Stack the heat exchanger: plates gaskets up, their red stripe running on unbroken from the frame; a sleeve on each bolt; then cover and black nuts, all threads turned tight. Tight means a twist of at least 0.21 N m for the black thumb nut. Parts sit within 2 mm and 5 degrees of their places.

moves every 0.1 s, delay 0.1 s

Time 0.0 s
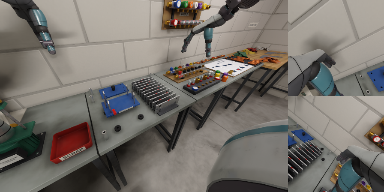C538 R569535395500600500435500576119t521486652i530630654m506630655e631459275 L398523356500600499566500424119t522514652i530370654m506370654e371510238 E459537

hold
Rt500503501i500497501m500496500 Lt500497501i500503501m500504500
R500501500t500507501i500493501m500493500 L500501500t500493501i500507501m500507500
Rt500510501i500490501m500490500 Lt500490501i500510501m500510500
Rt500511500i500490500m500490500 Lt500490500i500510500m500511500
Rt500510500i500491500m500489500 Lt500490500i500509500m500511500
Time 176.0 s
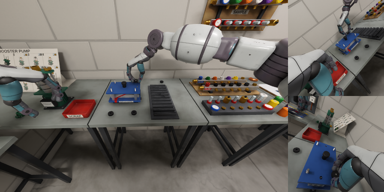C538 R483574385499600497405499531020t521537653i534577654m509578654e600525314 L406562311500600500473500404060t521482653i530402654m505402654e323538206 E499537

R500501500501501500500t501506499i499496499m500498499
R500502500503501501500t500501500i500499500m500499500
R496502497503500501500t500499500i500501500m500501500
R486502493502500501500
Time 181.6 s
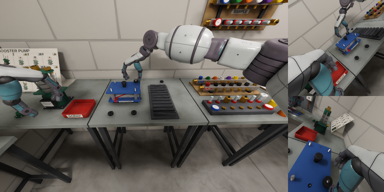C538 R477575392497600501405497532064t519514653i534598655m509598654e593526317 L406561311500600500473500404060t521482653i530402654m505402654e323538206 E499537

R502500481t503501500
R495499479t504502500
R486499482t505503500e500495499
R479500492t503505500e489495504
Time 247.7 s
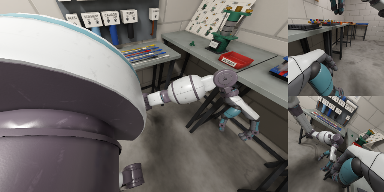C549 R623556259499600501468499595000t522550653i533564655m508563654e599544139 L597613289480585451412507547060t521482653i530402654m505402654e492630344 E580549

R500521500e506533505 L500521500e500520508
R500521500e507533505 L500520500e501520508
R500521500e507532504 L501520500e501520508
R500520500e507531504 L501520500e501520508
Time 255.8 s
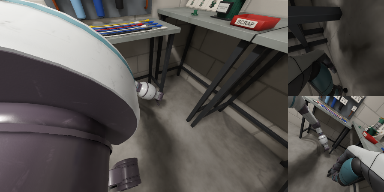C549 R608550256500600501468500595000t522550653i533564655m508563654e595562146 L489715435412546513474477406028t521475653i522409654m508446593e454604371 E580549

L460508523505494492500
L460507522504494492500
L461507520504494493500
L462507519504495493500
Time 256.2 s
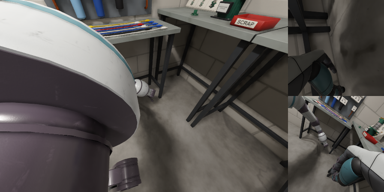C549 R608550256500600501468500595000t522550653i533564655m508563654e595562146 L470719446417555507482487402028t521475653i522409654m508446593e444600372 E580549

L463507517504495493500
L462505516504495493500
L463506514504495494500e487492502
L464506513504495494500
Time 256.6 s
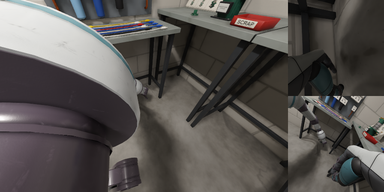C549 R608550256500600501468500595000t522550653i533564655m508563654e595562146 L454722453422563505489494401028t521475653i522409654m508446593e438597373 E580549

L467505511503496494500
L468505509503496495500
L473504508503497496500
L479504505502498497500
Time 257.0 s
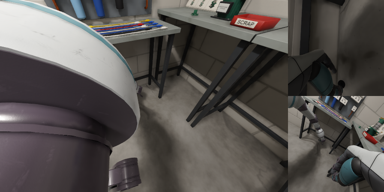C549 R608550256500600501468500595000t522550653i533564655m508563654e595562146 L442724457427568503495499400028t521475653i522409654m508446593e434596373 E580549

L489502503501499498500
L497501501
L500500500
hold
L499500500t500499500i500501500
L496504500t500498500i500502500
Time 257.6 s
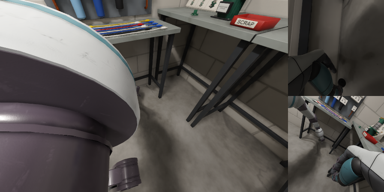C549 R608550256500600500468500595000t522550653i533564655m508563654e595562146 L437725458429570503496500400028t521475653i522409654m508446593e431596372 E580549

L492509499t501492499i501507499m500500497
L490512499t500499500i499500500m501500500
L489512499500499500500i500499500m500500501
L490511499
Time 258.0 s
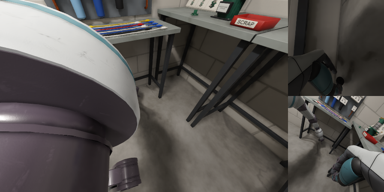C549 R608550256500600500468500595000t522550653i533564655m508563654e595562146 L434728458428570503496500400021t522471653i523413654m509446591e432598370 E580549

L492510499
L495506500
hold
hold
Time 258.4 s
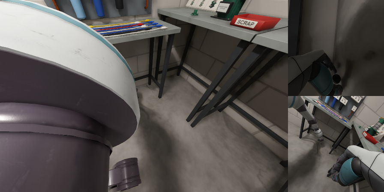C549 R608550256500600500468500595000t522550653i533564655m508563654e595562146 L431732457428570502497500400025t522473653i523410654m508446593e433602368 E580549

hold
Lt500497500i500502500
Lt500495500i500503500
Li500503500
Lt500496500i500503500
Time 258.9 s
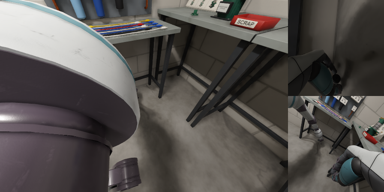C549 R608550256500600500468500595000t522550653i533564655m508563654e595562146 L431732457428570502497500400020t522469653i523413654m508446593e433602368 E580549

Lt500496500i500503500
Li500503500
Lt499496500i500503500
Li500503500
